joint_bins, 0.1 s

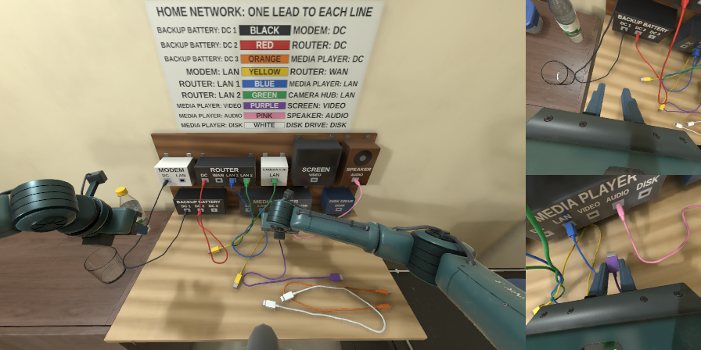R joints 61 20 -81 91 32 -82 79, 538 -58 77, 51 -7 -86, -13 -99 0, 19. L joints 110 82 -115 133 64 -67 57, 416 318 219, 49 0 -87, 2 -100 0, 30. Torso joints 492. Base. Head 0 34. Camera 118 0 588, 83 0 -56, 0 -100 0

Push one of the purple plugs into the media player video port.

130 124 127 113 132 140 117 0 128 128 128 128 128 128 128 69 128 128 128 128 128 128
